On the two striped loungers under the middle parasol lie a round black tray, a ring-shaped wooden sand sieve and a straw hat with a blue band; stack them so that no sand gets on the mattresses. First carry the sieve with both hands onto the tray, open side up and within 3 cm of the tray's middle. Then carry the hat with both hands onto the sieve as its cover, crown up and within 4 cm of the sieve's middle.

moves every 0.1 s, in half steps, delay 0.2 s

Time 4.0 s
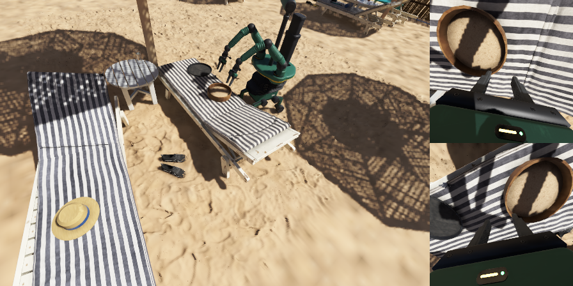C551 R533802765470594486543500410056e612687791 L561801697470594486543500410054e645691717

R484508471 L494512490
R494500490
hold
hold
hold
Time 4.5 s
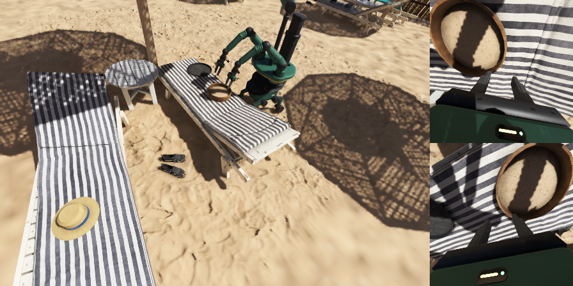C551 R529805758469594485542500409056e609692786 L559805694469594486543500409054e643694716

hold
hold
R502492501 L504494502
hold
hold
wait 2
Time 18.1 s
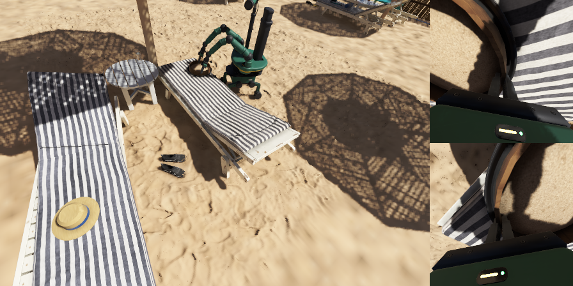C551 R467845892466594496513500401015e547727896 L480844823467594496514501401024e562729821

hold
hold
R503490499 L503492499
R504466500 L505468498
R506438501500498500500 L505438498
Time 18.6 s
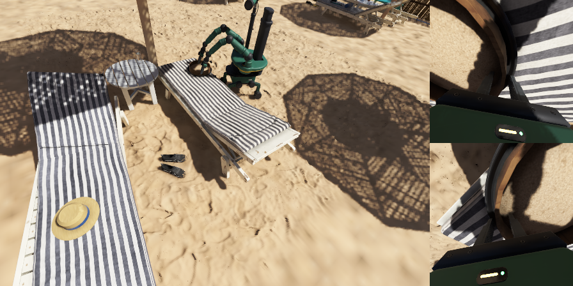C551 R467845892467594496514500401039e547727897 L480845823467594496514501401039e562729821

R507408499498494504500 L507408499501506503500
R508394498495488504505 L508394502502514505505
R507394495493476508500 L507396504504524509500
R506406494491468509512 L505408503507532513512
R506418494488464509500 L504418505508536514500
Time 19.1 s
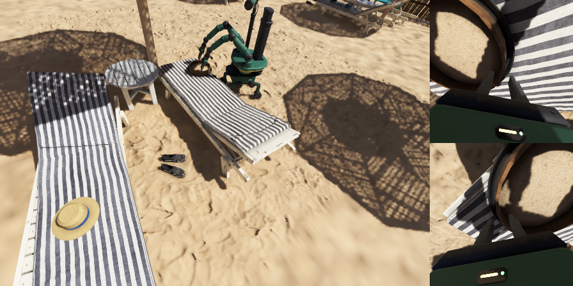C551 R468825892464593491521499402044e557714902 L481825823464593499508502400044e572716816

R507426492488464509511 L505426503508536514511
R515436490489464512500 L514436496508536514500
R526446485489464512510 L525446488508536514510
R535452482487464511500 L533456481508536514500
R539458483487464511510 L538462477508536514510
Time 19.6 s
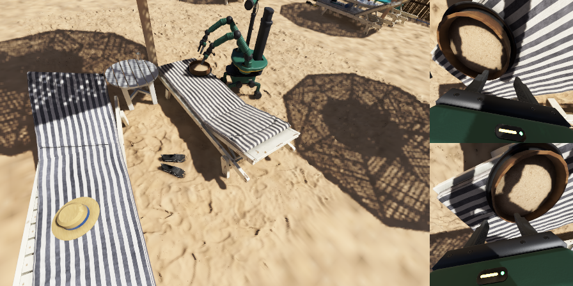C551 R471806890462588471551494414074e566707916 L484806823455587518475507403074e584707800

R540462481488464509500 L538464475508536514500
R542464482488464509511 L541464475508536514511
R544466483487464511500 L541466475508536514500
R545466481487464511511 L544468474510536515511
R547464480489462512500 L545466472510536515500
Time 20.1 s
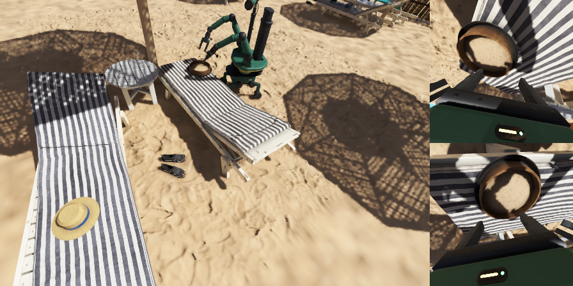C551 R482796885466580451576493436099e574704925 L494796817454580538444507417099e596705783

R550464479489462512500 L549464469508536514500
R554462480488464509500 L552462467508536514500
R556462481488466509500 L556464464509534512500
R559462480491470509500 L560464462508532511500
R555464482492474507500 L556466464507526508500
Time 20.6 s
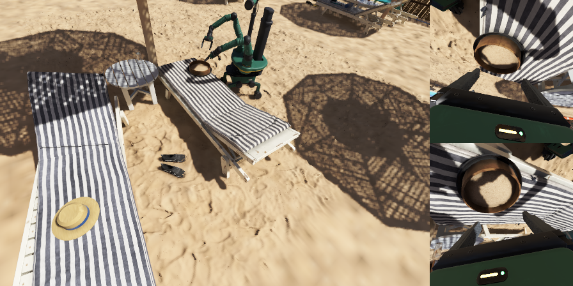C551 R495787880478572434594497465110e580702929 L506787809459571558420503440110e607709769

R534476489495484504500 L535478478504516505500
R511492497
L500498500
hold
R502496501
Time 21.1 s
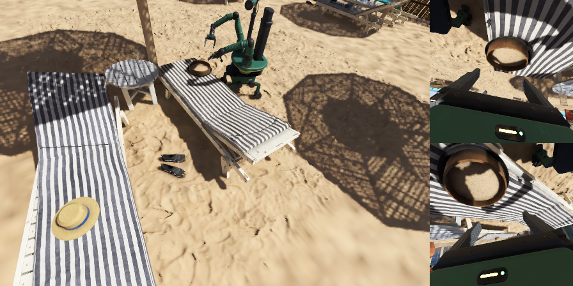C551 R503782877485568428598500480110e583700928 L515782804465567566412500453110e612710765

B498501504
B491502515
B483504529
B475506542
L503496499 B468507553
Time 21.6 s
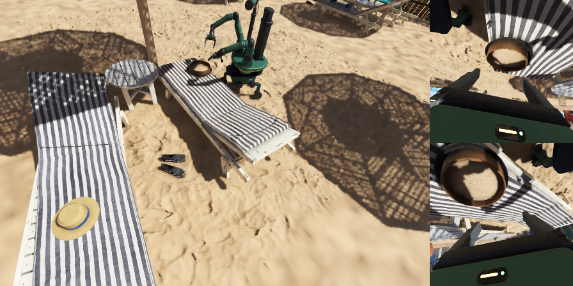C551 R506782873488568427599499483110e584700925 L520783800463567565413501450110e621710764

B463507562
B460507568
B458508571
B458508571
B460508568
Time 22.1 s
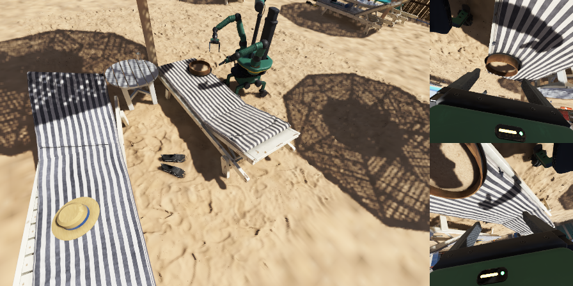C551 R527782844504568427600500506110e591700912 L557782776449567555427501432110e666710764

B464507561
L499498502500500500500 B470506551
B477505540
B485503526
B493502512
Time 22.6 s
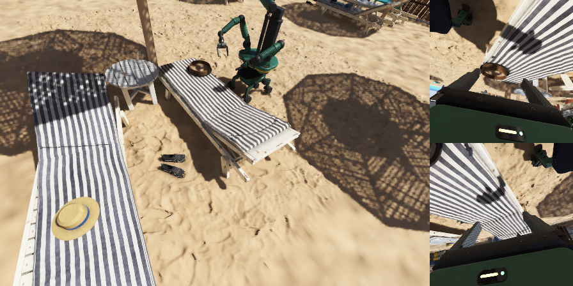C551 R554782821521568430596500528110e600700902 L599782761438566542445501417110e705710774

B497504503
B494511500
B488521499
B482531500
B477539500
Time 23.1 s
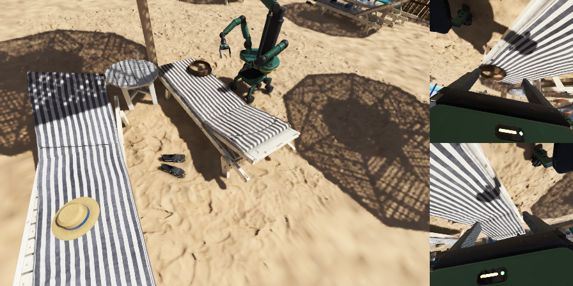C551 R561783817524567430595499532110e607700900 L608783759437567539448501415110e714710773

B474545500
B471550501
L502496501 B468553501
B467555501
B467555501
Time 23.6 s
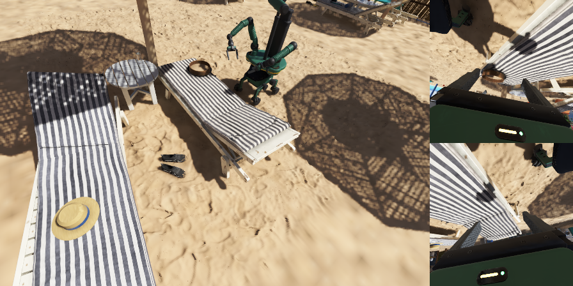C551 R588782807524568430595500532110e635700890 L636783749437567539448501415110e743710763

B468554501
B470551501
B472546501
L499498502 B476540501
B481533501
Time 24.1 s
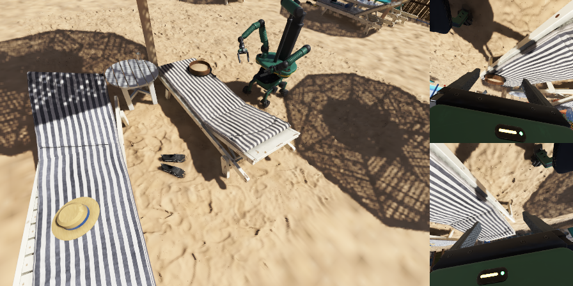C551 R621782795524568430595500532110e666700878 L669782737436566539448501414110e775710753

B486524500
B491515500
B496507500
B500505500
B503510500
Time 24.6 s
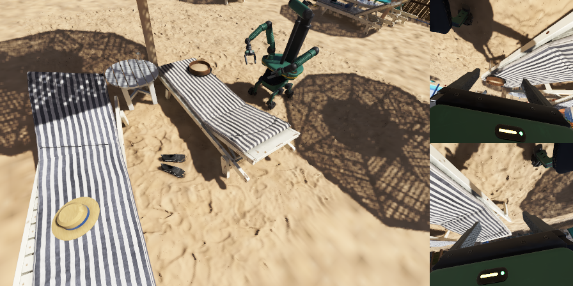C551 R637782789524568430595500532110e679700874 L685782732436566539448501414110e788710748

B504519500
B505527500
B507534500
B508540500
B509546500
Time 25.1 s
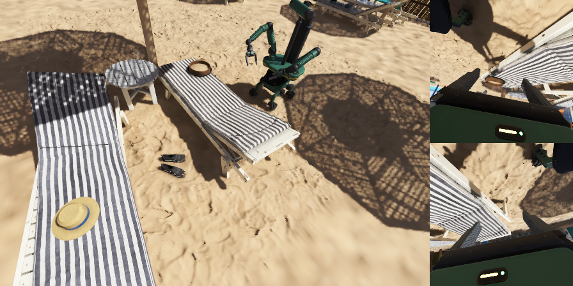C551 R641782781524567430595500532110e685700863 L689782724436567539448501414110e794710738

B510551501
B511556501
B512560500
B512563500
B513566501
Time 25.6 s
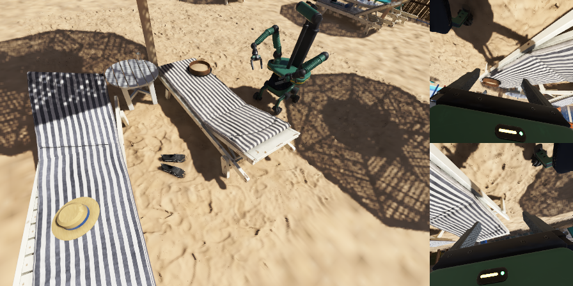C551 R656782756524568430595500533110e700700837 L703782699436567539449501414110e809710712

B513567501
B513568500
B513568500
B513567501
B513564501
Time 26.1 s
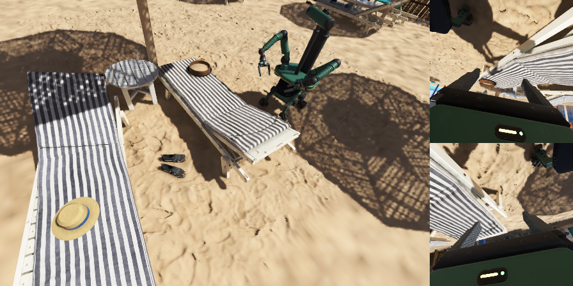C551 R674782723524568430595500533110e719700804 L722782666436567539449501414110e828710679

B512561500
B511557500
B510553500
B509548500
B508542501
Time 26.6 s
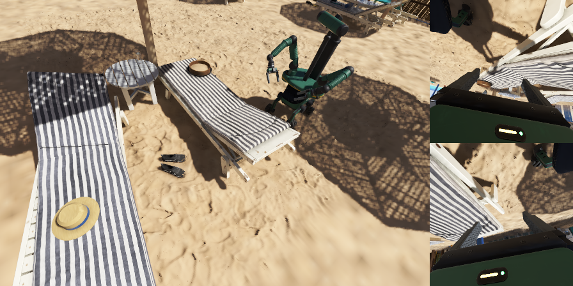C551 R692782692524568431594500533110e735700774 L740782635436566539449501414110e844710649

B507536501
B507529500
B506521499
B503513500
B501506500
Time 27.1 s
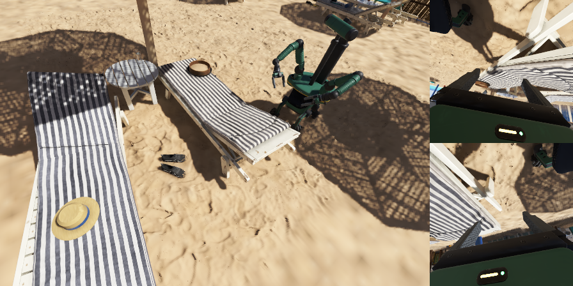C551 R702782673524568431594500533110e745700758 L751782616436566539449501414110e854710633

hold
hold
hold
hold
hold
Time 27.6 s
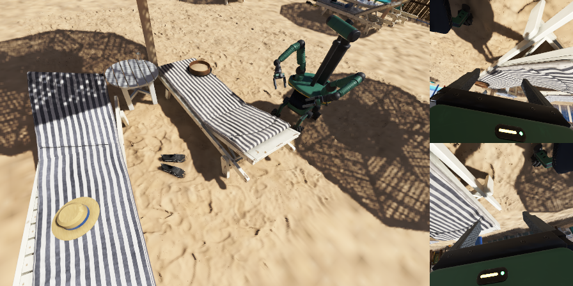C551 R703782672524568430594500533110e746700756 L751782615436567539449501414110e855710632

hold
hold
B501502500
B506508500
B514519500
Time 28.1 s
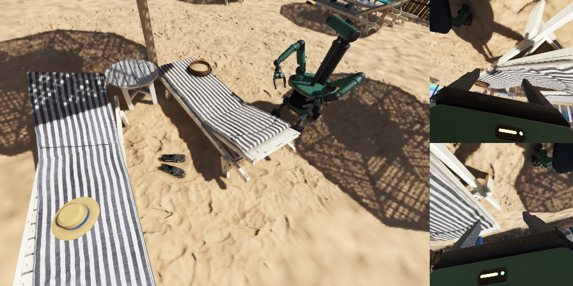C551 R703782672524568430594500533110e746700756 L751782614436567539449501414110e855710631

B522530500
B528539500
B533545500
B535548500
B535548500
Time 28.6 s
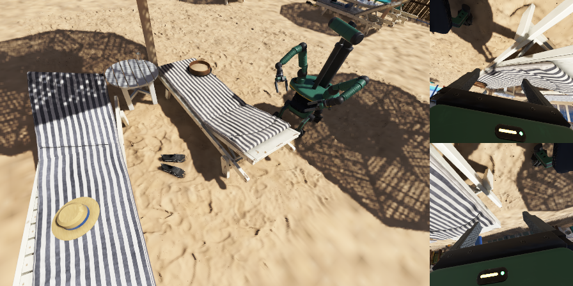C551 R705782650524568430594500533110e748700734 L753782593436566539449501414110e857710609

B533545501
B529539501
B523532500
B516522500
B508511500
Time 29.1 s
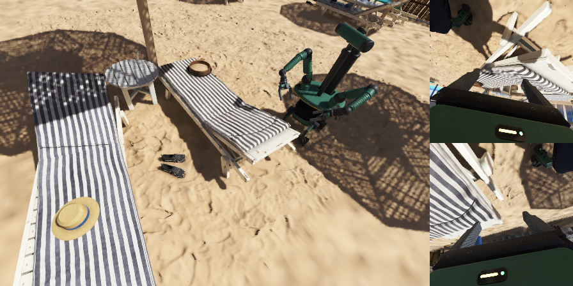C551 R708782620524568431594500533110e749700705 L756783563436566539449501414110e859710581

B502505500
B499507500
B499514500
B500523501
B500530501
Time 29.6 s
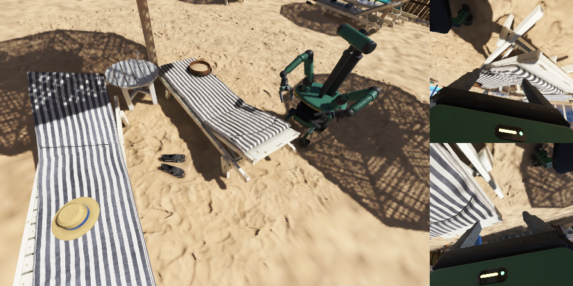C551 R709782616525567430594500533110e752700700 L758782559436567538449501414110e861710575

B500536500
B500542500
B500547501
B500553500
B500559499
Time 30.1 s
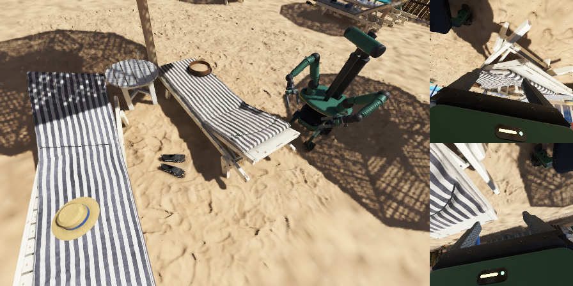C551 R723782598525568431594499534110e766700684 L772783541436566539449501414110e876710560

B500562499
B500564500
B499566502
B500567503
B500568502
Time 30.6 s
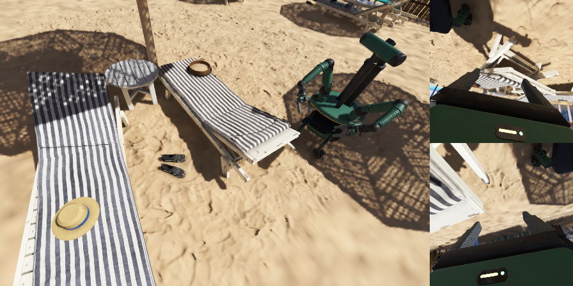C551 R747781573524568430594500533110e790700658 L795782516436567538449501414110e899709535

B500569503
B500570502
B500569501
B500567500
B500563500
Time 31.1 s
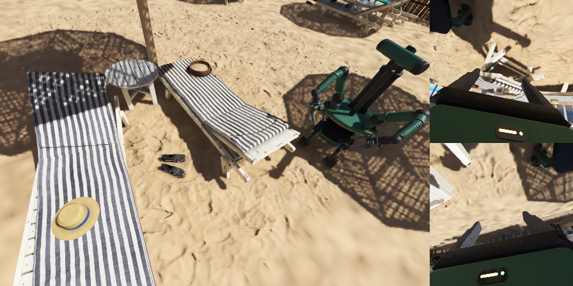C551 R773782543525568431594500534110e814700628 L821782486436566538450501413110e925710504

B500560500
B500556501
B500551501
B500546500
B500540500
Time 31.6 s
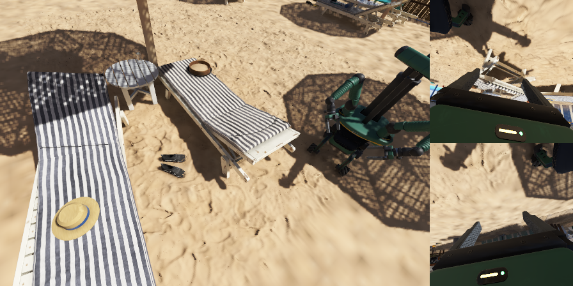C551 R795782518525568431594500534110e835700603 L843782461435566538450501413110e946710480

B500533501
B500527501
B500520500
B500513500
B500506500
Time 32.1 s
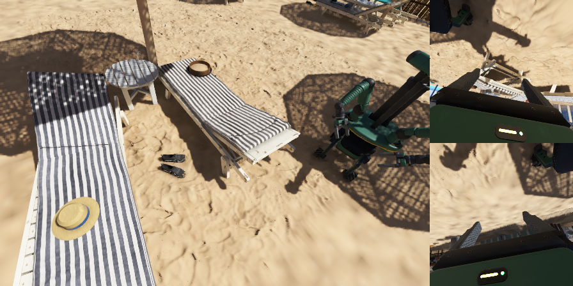C551 R806782505525568431594500534110e847700590 L855782448435566538450501413110e958710467

B502501500
B507500500
B513501500
B518502500
B523502500
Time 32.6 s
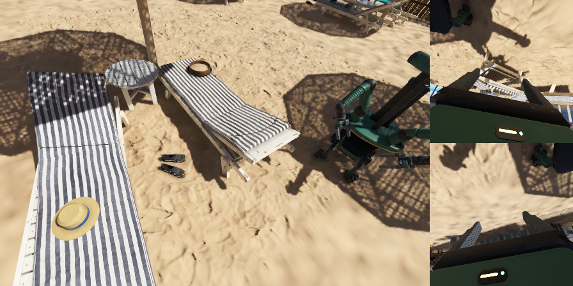C551 R805782502525568431594500534110e846700587 L854782445436567538450501413110e957710464

B529502500
B534502500
B539503500
B544503500
B548503500
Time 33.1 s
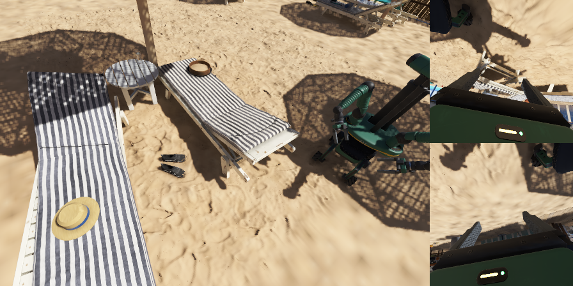C551 R793782489525568431594500534110e834700574 L842782433435566538450501413110e945710451

B552504500
B555504500
B559504500
B562504500
B565505500
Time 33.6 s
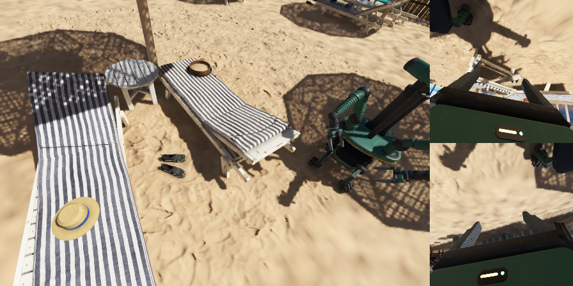C551 R773782468525568431594500534110e813700553 L821782412435566538450501413110e924710430

B567505500
B569505499
B570505499
B571505500
B572505500
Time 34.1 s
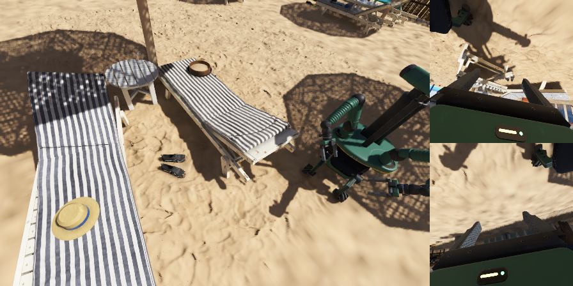C551 R746782441525568431594500534110e787700526 L795782385436566538450501413110e898710403

B572506500
B572506500
B571505500
B570505500
B568505500
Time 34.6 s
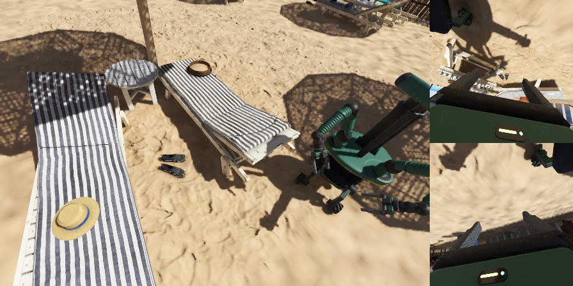C551 R718782412525568431594500534110e759700497 L767782356436566538450501413110e870710374

B566505500
B564505500
B561504500
B558504500
B554504500
